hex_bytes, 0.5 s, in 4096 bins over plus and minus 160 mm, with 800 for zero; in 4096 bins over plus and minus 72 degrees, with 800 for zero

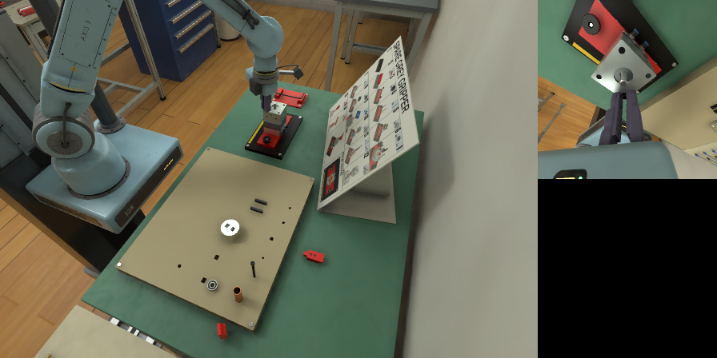R -15 509 690, 0 100 0, 54 0 -84, 7. Base. Camera 602, -1 77 64, 100 2 0

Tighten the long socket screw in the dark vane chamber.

7FB7FA8027FB8038C9B23800800800
